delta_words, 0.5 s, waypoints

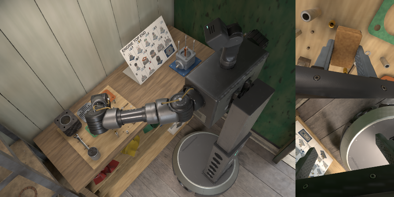R 465 1794 944, 0 100 0, 46 0 -89, 110. L -357 1415 687, 0 100 0, -84 0 54, 39. Base. Camera 2332, -8 85 52, 100 9 0

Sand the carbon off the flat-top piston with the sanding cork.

R near 1 L left 65 up 51 near 117 ccw 1 tipright 1 close 10 B500500501
